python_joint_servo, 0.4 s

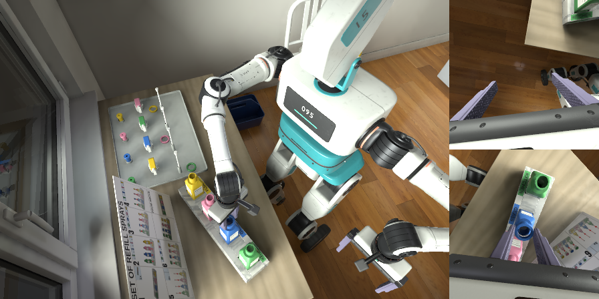R joints 101 -3 -103 64 -74 83 143, 500 53 194, 0 0 -100, 98 20 0, 43. L joints 114 94 -96 126 -80 106 -147, 300 410 253, 0 0 -100, 0 -100 0, 128. Torso joints 344. Base. Camera 717 356 1168, -32 -46 -83, -80 60 -2
right.servo_j([1.770, -0.048, -1.805, 1.118, -1.284, 1.445, 2.492])
right.gripper.move(0.043)
left.servo_j([1.997, 1.640, -1.672, 2.199, -1.399, 1.849, -2.557])
left.gripper.move(0.128)
torso.move(0.344)
base.move(0.000, 0.000, 0.000)

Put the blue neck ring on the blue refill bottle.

right.servo_j([1.759, -0.048, -1.812, 1.121, -1.291, 1.433, 2.494])
right.gripper.move(0.033)
